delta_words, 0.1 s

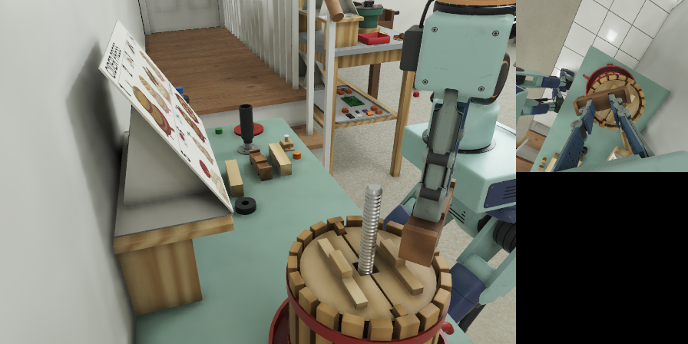R 176 237 354, -1 100 2, -52 1 -85, 32. Base. Camera 1317, -3 50 87, 100 5 0

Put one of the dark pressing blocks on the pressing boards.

R left 20 down 8 near 26 tipnear 1 cw 21 close 32
